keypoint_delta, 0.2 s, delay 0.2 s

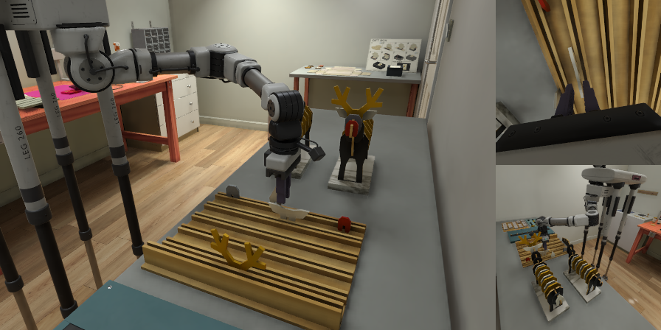R 79 407 713, 0 100 1, -44 1 -90, 18. Base. Camera 493, -1 41 91, 100 2 0

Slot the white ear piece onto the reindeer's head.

R501513502497500498497499498 B500500500
